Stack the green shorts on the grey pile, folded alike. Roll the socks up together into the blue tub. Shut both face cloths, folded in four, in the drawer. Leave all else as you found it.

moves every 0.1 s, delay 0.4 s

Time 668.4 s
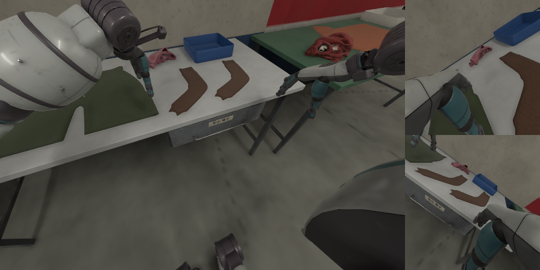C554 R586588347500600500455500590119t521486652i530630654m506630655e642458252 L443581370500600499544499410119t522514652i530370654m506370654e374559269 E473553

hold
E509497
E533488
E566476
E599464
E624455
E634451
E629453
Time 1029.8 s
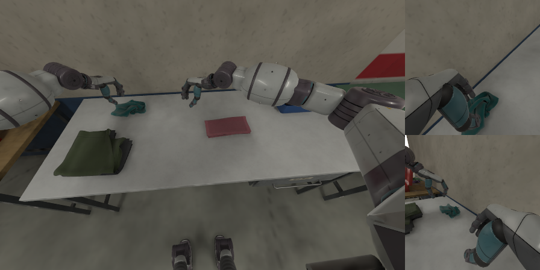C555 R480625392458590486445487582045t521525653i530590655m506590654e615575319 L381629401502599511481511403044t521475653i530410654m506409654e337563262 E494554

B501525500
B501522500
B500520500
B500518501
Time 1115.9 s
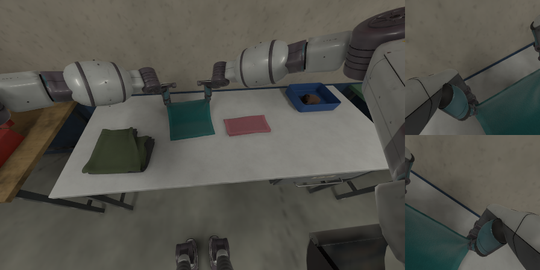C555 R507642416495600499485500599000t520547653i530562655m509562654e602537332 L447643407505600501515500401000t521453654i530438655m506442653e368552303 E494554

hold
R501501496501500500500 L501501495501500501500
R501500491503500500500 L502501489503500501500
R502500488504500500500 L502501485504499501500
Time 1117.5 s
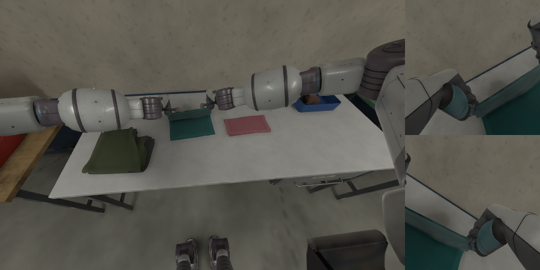C555 R510645400492597522486477596000t520547653i530562655m509562654e616547325 L450646389501597523515523404000t521453654i530438655m506442653e359559294 E494554

R503517481510500501500e504524492 L503516481510500502500e501521493
R503515482509499502500e504522492 L503514483509500502500e502519493
R502514484508499501500 L503515484508500501500e503518495
R502513487507500501500 L502513487507500501500
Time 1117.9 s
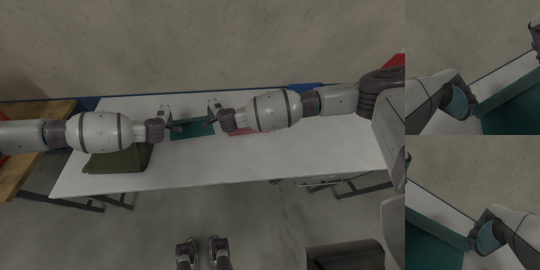C555 R511651391489591539487460591000t520547653i530562655m509562654e621560320 L451652380499591541514540410000t521453654i530438655m506441653e358569289 E494554

R502511489506500501500 L502511489506500501500
R502510490505500501500 L501510490505500501500
R501509491505500500500 L501509491504500501500
L500506495503500501500
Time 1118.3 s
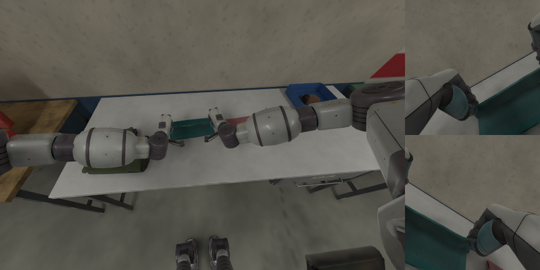C555 R512657384487584552487446583000t520547654i530562655m509561654e622569317 L453659373497584554513554417000t521453654i530438655m506441653e358578287 E494554

R500502498 L500502498
L500500500
hold
hold
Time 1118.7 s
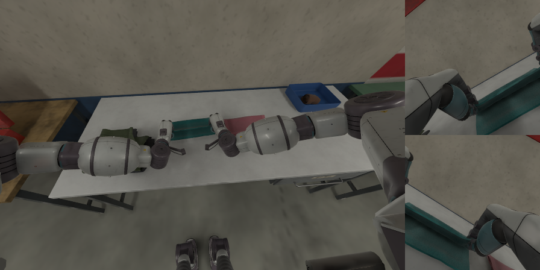C555 R513661380486580558488441580000t520547654i530562655m509561654e622575315 L453662369496581559512559420000t520453654i530438655m506441653e359583285 E494554

hold
R501501498501500501500 L500501498501500500500
R501503496502500501500 L500503496
R501505495503500501500 L501505494502500500500
R501505494504500501500 L501504493504500500500
R502507492504500501500e499507498 L501506491504500500500e503506499
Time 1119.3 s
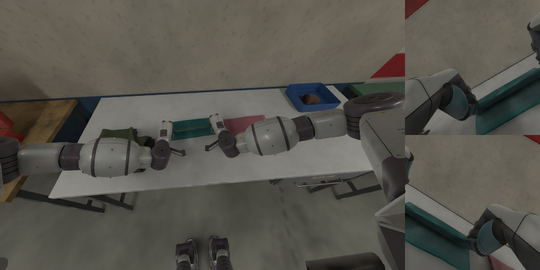C555 R513661379487580558488440579000t520547654i530562655m509561654e622576314 L453662369496580560512560421000t520453654i530438655m506441653e359584284 E494554

R502507491504500500500 L502507490504500501500
R502506492504500500500 L502506492504500501500
R502507492503500501500 L501508492503500500500
R502504494503500501500 L501505494503500500500
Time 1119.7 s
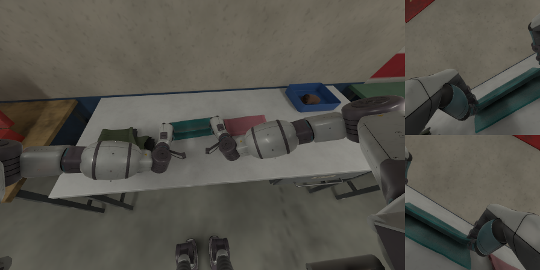C555 R514663378485578561489437577000t520547654i530562655m509561654e623579313 L454664367496578563512563423000t520453654i530438655m506441653e360586283 E494554

R501503496 L501504495
R501503497501500500500
hold
R500500500 L500500500
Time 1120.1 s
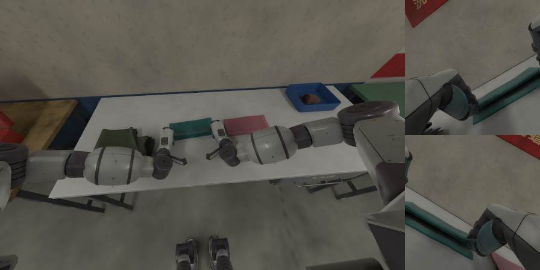C555 R514666374485574565489433573000t520547654i530562655m509561654e622582312 L454667363495574567511567426000t520453654i530438655m506441653e361589283 E494554

hold
hold
hold
R501499500t505535484i498478489m498490494 L500499499t505464483i498523489m501507495
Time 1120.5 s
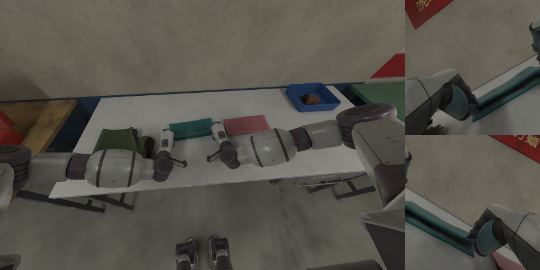C555 R515667373484573567490432572000t520547654i530562655m509561654e622584311 L454668362495573568511568427000t520453654i530438655m506441653e361591282 E494554

R501498499t503518492i499493496m498500497 L500498498t503482492i499508496m500496499
R500498499t501498498i499509499m498513500 L500498498t501503498i500489500m500485500
R500498499t501490500i499518501m498515501 L500498499t501511500i499484501m500485501
Rt502488501i500518500m498516501 Lt502513501i500481500m501483502
Ri500511500m499508501 L500499500i500490499m500491501
Rt500497500i500502499m500503500 Lt500503500i500498499m500496501
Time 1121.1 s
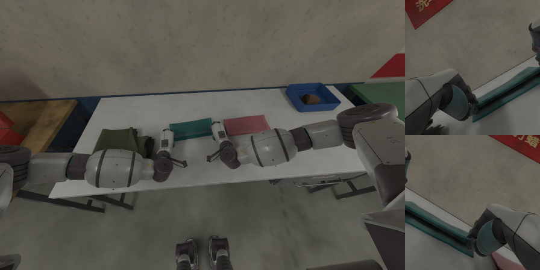C555 R515666373484573567490432572000t520547653i530562655m507562654e623583311 L455667361495574568511568427000t521452654i530437655m505440653e361591282 E494554

Ri500498500m500499500 Li500502500
Li500502500m500501500
Rm500499500 Lt500499500
hold
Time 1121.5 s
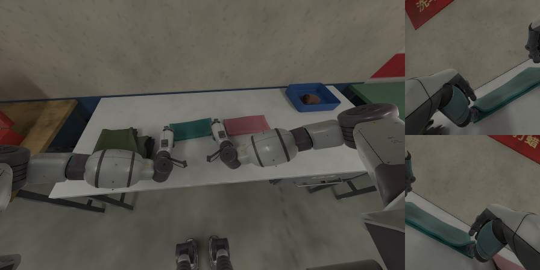C555 R515666373484573567490431572023t521537653i530581654m505580654e623583311 L455667361495573568511568427024t522464653i530418655m506420654e361591282 E494554

hold
R502500496 L499500496
R504499492e504498498 L498500491
R506499490e505497497 L498499488
R507498490e507497496 L498498488
R508498488499500500500 L497498489
R509498488497500500500 L496498489498501500500e493494495
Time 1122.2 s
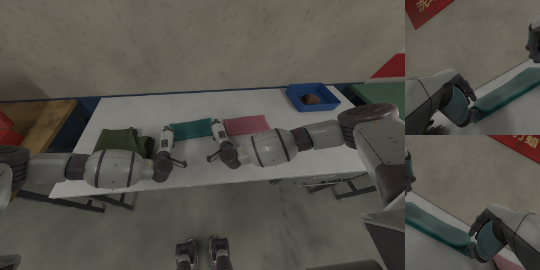C555 R515666372484573567490432572022t521537653i530579654m505579654e623583311 L454667360495573568511568427022t522463653i530421654m506421654e360591281 E494554

R509493490495499499500 L496493490495503499500e489486495
R509490491493498499500 L496490491493504499500e486481493
R510487491491498499500 L496486492492504499500e485480491
R510483493491499499500 L496481493492503499500e485477491
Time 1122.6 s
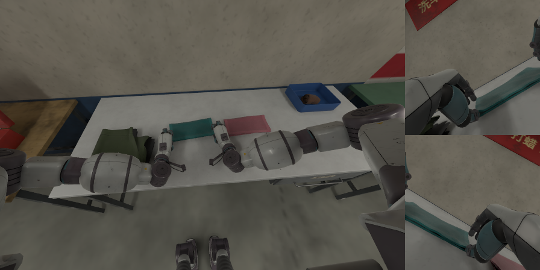C555 R518665367484573567490432572022t521537653i530579654m505579654e626582309 L453666355495574568511568427022t522463653i530421654m506421654e358591279 E494554

R508482494492499499500 L496481494492503499500e485477491
R507481495493499499500 L497480496493503499500e486478491
R507482497493499499500 L498481497494503499500e488480493
R505483499494499499500 L498482499495503499500
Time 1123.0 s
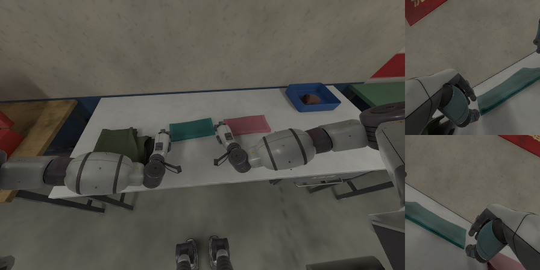C555 R522661363484579559487439578022t521537653i530579654m505579654e633576306 L452662351499579561508561421022t522463653i530421654m506421654e353583276 E494554

R505486500495499499500 L498485500495502499500
R503488500496499500500 L499486500496501499500
R502493501
R501498500 L500498500499501500500
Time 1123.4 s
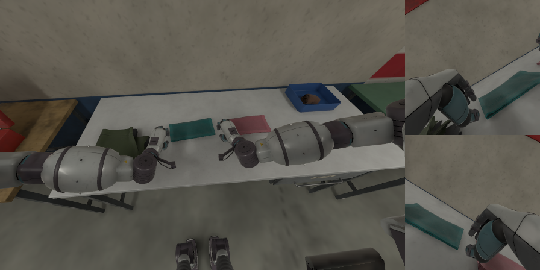C555 R525654360484585550485448584022t521537653i530579654m505579654e639567302 L451654349503585553505552415022t522463653i530421654m506421654e347574273 E494554

hold
hold
L502500503499502501500t500503500i500498500m500498500
L504500506498505501500t500506500i500494500m500494500
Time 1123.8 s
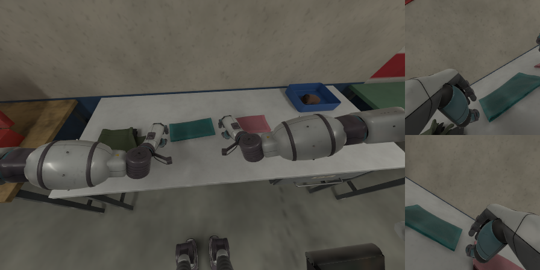C555 R527649360484588545484453587022t521537653i530579654m505579654e642562300 L450649348505588548504548412022t522463653i530421654m506421654e345570271 E494554

L505499507498507501500t500509500i500491500m500491500
L505500507498508501500t500510500i500490500m500490500e499489503
L506500508497509502500t500509500i500492500m500492500
L507500509496510502500m500495500
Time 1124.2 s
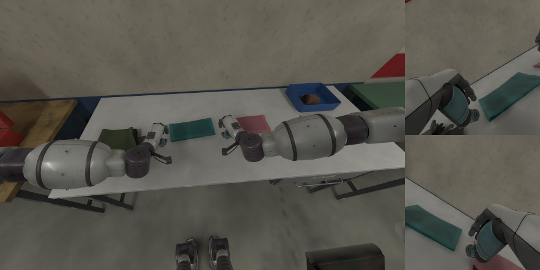C555 R527649360484588545484453587022t521537653i530579654m505579654e642562300 L450649349505588547502547412023t522464653i530420654m506420654e345569271 E494554

L507499510496510502500
L508500511496511502500
L509501512496513503500
L510500513496514503500e505481512
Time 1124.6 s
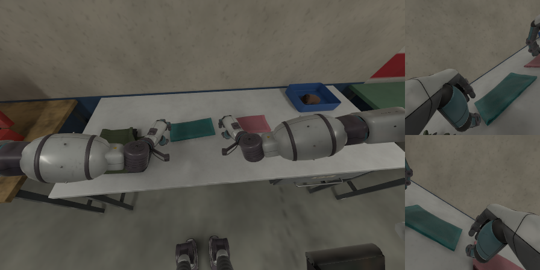C555 R527649360484588545484453587022t521537653i530579654m505579654e642562300 L453649352508590543491543410045t522475653i530409654m506409654e345564272 E494554

L511500513495514503500e507478516
L512500514494515503500e509476519
L512503514494516503500e512475522
L513500516494517503500
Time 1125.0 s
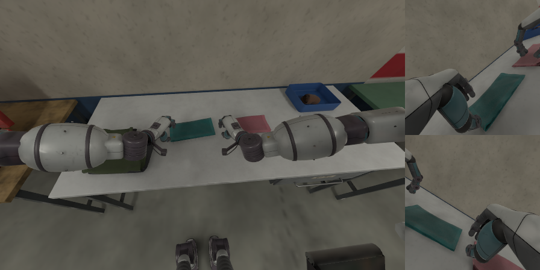C555 R527649360484588545484453587022t521537653i530579654m505579654e642562300 L457649356511593536474538411050t521477653i530407654m506407654e345559275 E494554

L514501516494518503500
L514502515494518504500
L514502515494517504500
L514501515495517504500
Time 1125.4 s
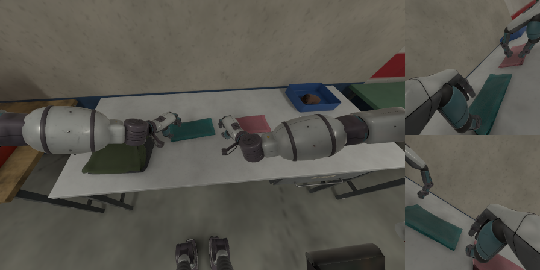C555 R527649360484588545484453587022t521537653i530579654m505579654e642562300 L462650362513596526453529417050t522477653i530407654m506407654e350550283 E494554

L513503514496516504500
L513505512497516505500
L512506511498515505500
L512506511498514504500
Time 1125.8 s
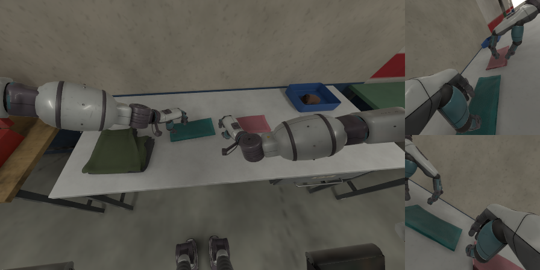C555 R527649360484588545484453587022t521537653i530579654m505579654e642562300 L467651367513598516433521429050t522477653i530407654m506407654e361535297 E494554

L511507510498513503500
L510507509498512503500
L509507507498511503500e528498515
L508506507498510503500e521502511
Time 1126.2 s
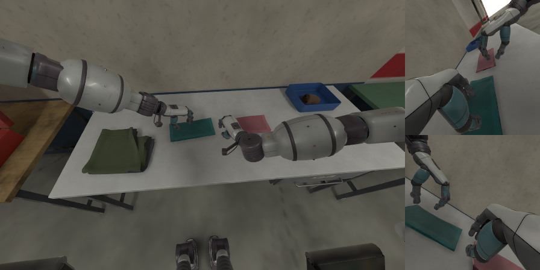C555 R527649360484588545484453587022t521537653i530579654m505579654e642562300 L473653373509599508415512449050t522477653i530407654m506407654e379522310 E494554

L508506506499509503500e516505509
L507506505499508502500
L506505505499507502500
L506503505499507502500
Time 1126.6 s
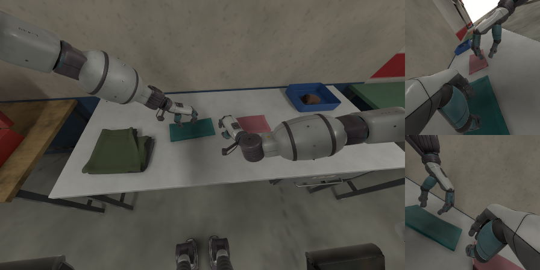C555 R527649360484588545484453587022t521537653i530579654m506579654e642562300 L478656377506600503407507465050t522477653i530407654m506407654e393519318 E494554

L504503503
hold
hold
hold
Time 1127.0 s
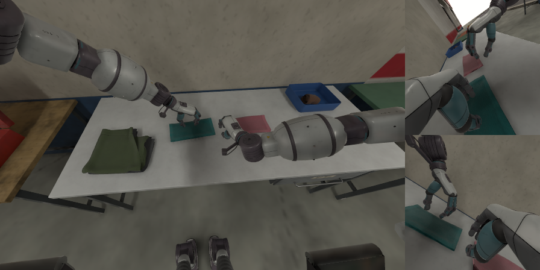C555 R527649360484588545484453587022t521537653i530579654m505579654e642562300 L481658379503600501403503477050t522477653i530407654m506407654e400521322 E494554

hold
L501503500
L502507500
L502511501
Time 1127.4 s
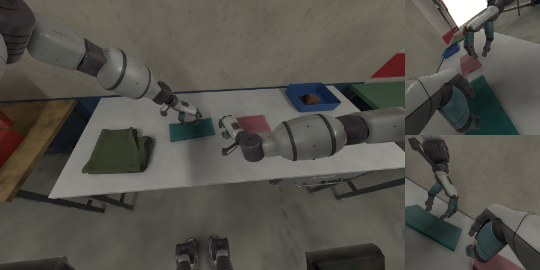C555 R527649360484588545484453587022t521537653i530579654m505579654e642562300 L481659380502600500402502480050t522477653i530407654m506407654e402521323 E494554

L502512501
L503513501500501500500
L503513501
L502511501
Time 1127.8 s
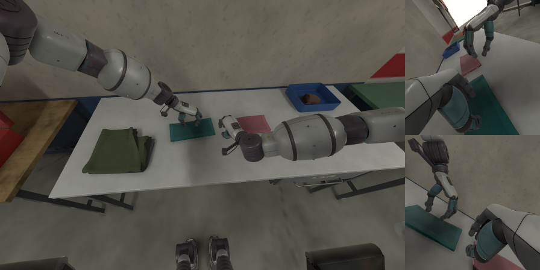C555 R527649360484588545484453587022t521537653i530579654m505579654e642562300 L482660380502600500402502480050t522477653i530407654m506407654e402523323 E494554

L501508500
L501505500
hold
hold
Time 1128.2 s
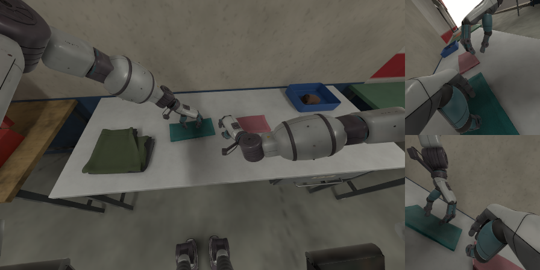C555 R527649360484588545484453587022t521537653i530579654m505579654e642562300 L483666380502600500402502481050t522477653i530407654m506407654e404528324 E494554

hold
hold
L500504500
L500507500
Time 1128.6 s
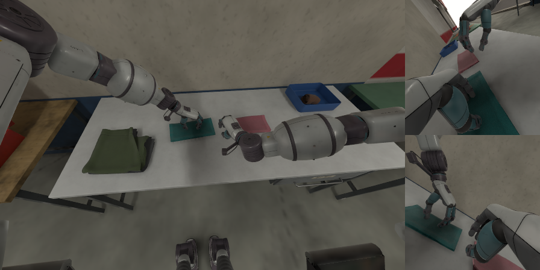C555 R527649360484588545484453587022t521537653i530579654m505579654e642562300 L483668380502600500402502481050t522477653i530407654m506407654e404530325 E494554

L500507500
L500504500
hold
L499504500
hold
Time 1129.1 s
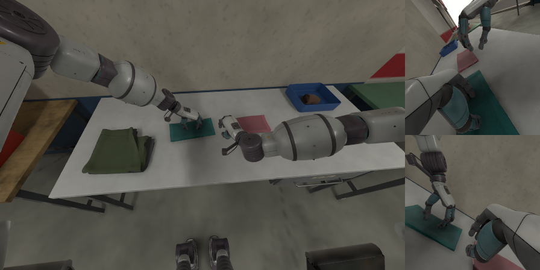C555 R527649360484588545484453587022t521537653i530579654m505579654e642562300 L483670380502600500402502481050t522477653i530407654m506407654e404531325 E494554

Lt499500500i500499500
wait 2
Li500499501
hold
Lm500499501
hold
Lt499499500i500503499m500501500
Lt500496501i500507500m500505500
Lt500495500i500506500
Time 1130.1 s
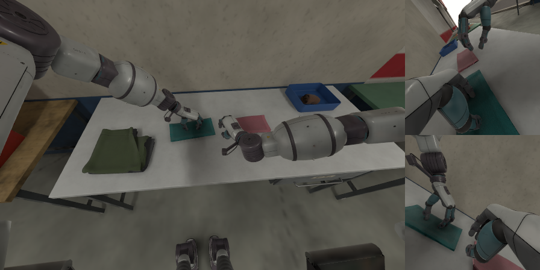C555 R527649360484588545484453587022t521537653i530579654m505579654e642562300 L483670381502600500402502481050t522477653i530407655m506407655e405531326 E494554

Li500505500m500505500
L500504499500500500500t500494500i500506500m500505500
Li500506500m500505500
Lt500495500i500506500m500505500
Lt500494500i500507500m500505500
Lt500494500i500507500m500505500
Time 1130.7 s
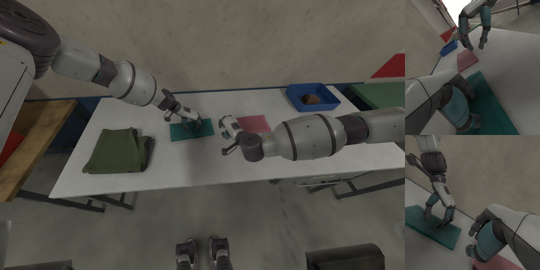C555 R527649360484588545484453587022t521537653i530579654m505579654e642562300 L483670381502600500402502481042t522475653i530413655m506411655e405531325 E494554

Lt500494499i500507499m500505500
Lt500493499i500508499m500505500
Li500507499m500505500
Lm500505500
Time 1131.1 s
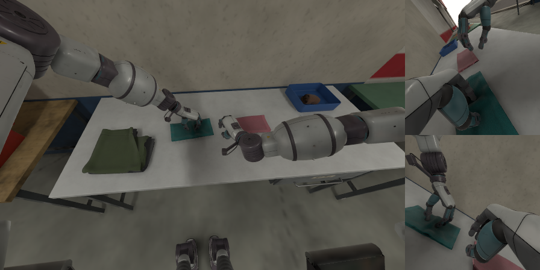C555 R527649360484588545484453587022t521537653i530579654m505579654e642562300 L483670380502600501402502481032t521471654i530419655m506418654e405531325 E494554

Lt500496500i500505500m500505500
Lt500495500i500505500m500505500
Lt500495500i500506500m500505500
Lt500494500i500507500m500505500
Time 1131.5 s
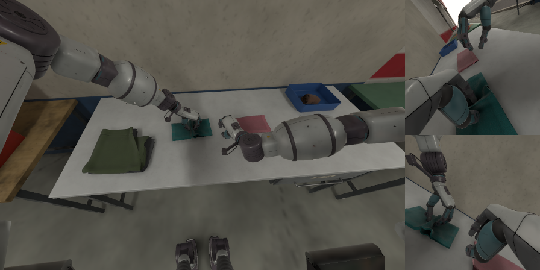C555 R527649360484588545484453587022t521537653i530579654m505579654e642562300 L483670380502600501402502481018t521465653i530427655m506424654e405531325 E494554

Lt500498500i500507499m500505500
Li500507498m500505500
Lm500506499
Lm500506499
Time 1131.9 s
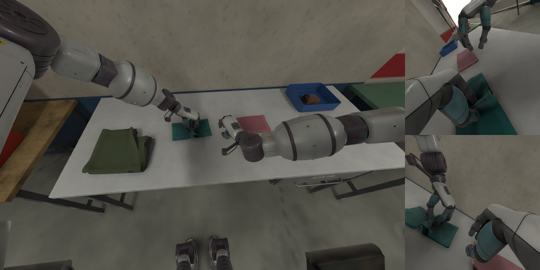C555 R527649360484588545484453587022t521537653i530579654m505579654e642562300 L483670380502600501402502481012t521463654i530431655m506430654e405531325 E494554

Lt501487497i499506498m500502498
Lt503473492i499514494m501506496
Lt504460485i498523489m501510494
Lt505459483i498526487m501511494
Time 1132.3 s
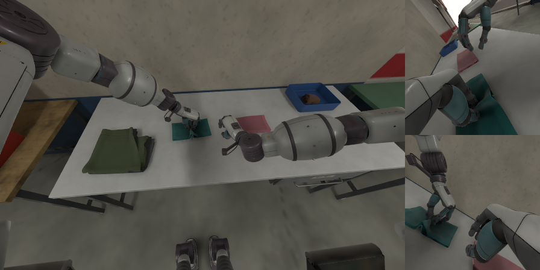C555 R527649360484588545484453587022t521537653i530579654m505579654e642562300 L484670380502600501402502481007t521464654i530438655m506435655e405531325 E494554

hold
hold
Lt505461484m501511495
hold
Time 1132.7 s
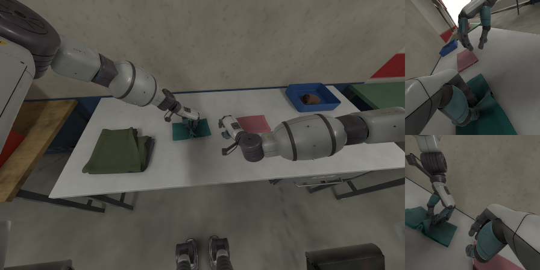C555 R527649360484588545484453587022t521537653i530579654m505579654e642562300 L483670380501600501402502481003t521461654i531438655m506437654e405531325 E494554

Lt505460483
Lm500511494
hold
hold
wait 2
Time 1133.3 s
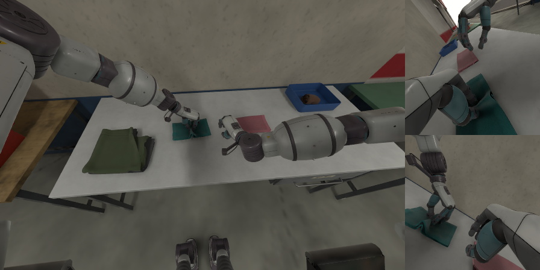C555 R527649360484588545484453587022t521537653i530579654m505579654e642562300 L483670380502600501402502481002t521460653i530437655m507438654e405531325 E494554

hold
L500505500
hold
L500504500
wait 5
L500499500
L500496500
L500493500
L499490500
L499486500
L500484499
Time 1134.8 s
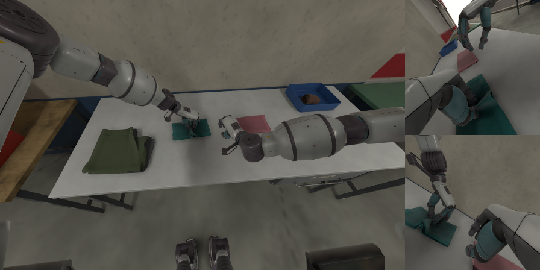C555 R527649360484588545484453587022t521537653i530579654m505579654e642562300 L483669380502600500402502481002t521460653i530437655m507438654e405530325 E494554

L501483499
L501483500
L500485500
L500487500
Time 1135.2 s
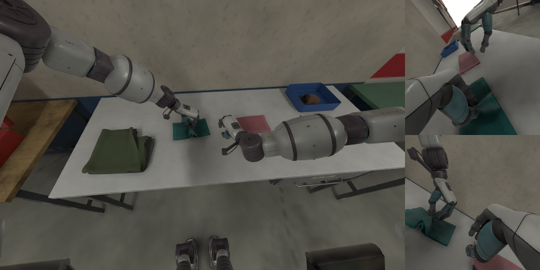C555 R527648360484588545484453587022t521537653i530579654m505579654e642562300 L483665380502600501402502481002t521460653i530437655m507438654e404527324 E494554

L500490499e497494498
L500492500
L500496500
hold
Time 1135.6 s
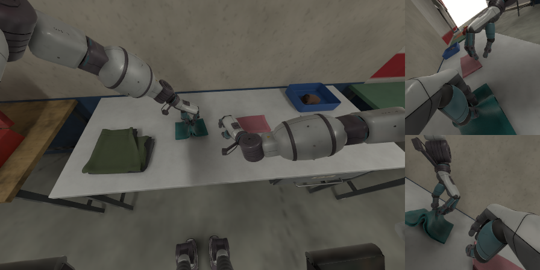C555 R527649360484588545484453587022t521537653i530579654m505579654e642562300 L483657380502600501402502481002t521460653i530437655m507438654e404520323 E494554

hold
hold
hold
L500496500
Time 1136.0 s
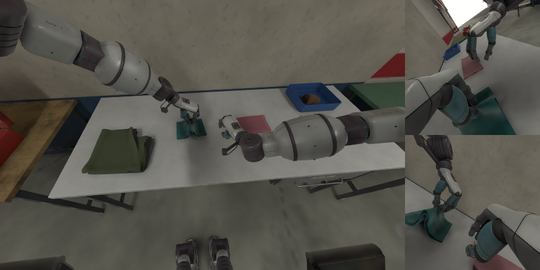C555 R527648360484588545484453587022t521537653i530579654m506579654e642562300 L483654380502600501402502481002t521460653i530437655m507438654e403518322 E494554

L500491500
L500487500
L500485500
L500482500e497487495
L500480500e497485494
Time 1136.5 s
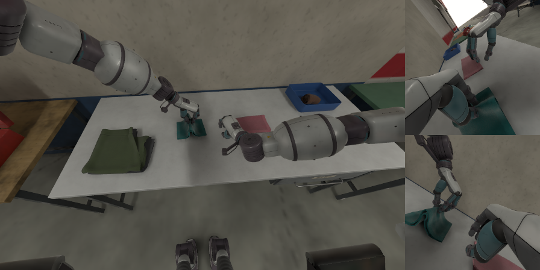C555 R527648360484588545484453587022t521537653i530579654m505579654e642562300 L483653380502600500402502481002t521460653i530437655m507438654e403517322 E494554

L500477500e498483494
L500476499e498484494
L500477500
L500477501
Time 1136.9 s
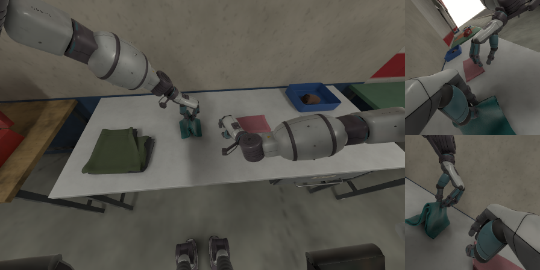C555 R527649360484588545484453587022t521537653i530579654m505579654e642562300 L483646380502600501402502481002t521460653i530437655m507438654e402512321 E494554

L500482499
L501484500
L500487500
L500490500
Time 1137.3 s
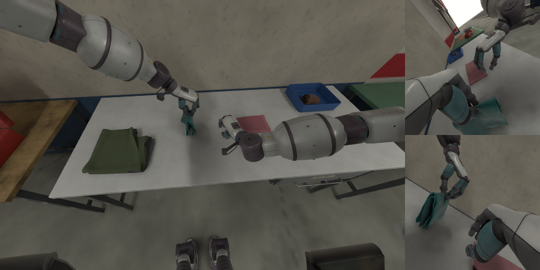C555 R527649360484588545484453587022t521537653i530579654m505579654e642562300 L483636380502600501402502481002t521460653i530437655m507438654e401505318 E494554

L500494500
hold
hold
hold
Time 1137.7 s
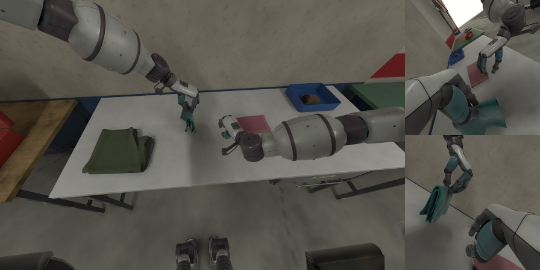C555 R527649360484588545484453587022t521537653i530579654m505579654e642562300 L483630380502600500402502481002t521460653i530437655m507438654e401500316 E494554

hold
hold
hold
hold
